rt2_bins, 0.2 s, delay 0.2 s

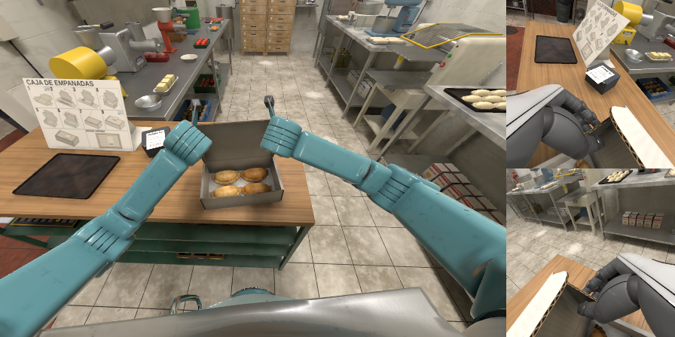R 549 -115 195, 69 35 -63, 20 -93 -31, 10, tips 14 36 125, 21 60 126, 2 62 126. L 545 130 195, 70 -34 -63, -17 -94 31, 10, tips 15 -33 124, 22 -57 126, 4 -60 127. Base. Camera 121 -7 557, 65 -6 -76, -9 -100 0

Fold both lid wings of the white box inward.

0 128 128 128 128 128 128 87 129 119 129 128 136 129 129 143 127 128 128 128 128 128 128 81 128 137 128 127 119 129 128 112 126 128 128 128
